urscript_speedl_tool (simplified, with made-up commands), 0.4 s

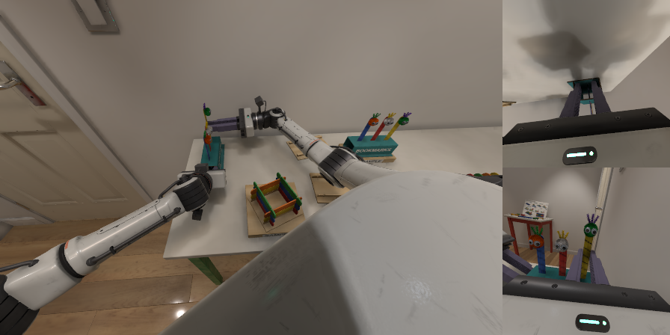R -160 369 541, -99 8 -8, -8 0 100, 17. L -148 468 412, -6 59 80, -100 0 -8, 26. Base. Head -35 48. Camera 487, 0 74 67, 100 0 0

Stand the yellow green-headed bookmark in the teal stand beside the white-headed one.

right: speedl(in_tool([-0.054, -0.001, 0.003, 0.00, -0.01, 0.00]), a=5)
right: rq_move(255)
left: speedl(in_tool([0.000, 0.000, 0.000, 0.00, 0.00, 0.00]), a=5)
left: rq_move(203)
set_base([0.000, 0.000, 0.000])
set_head([0.00, 0.00])
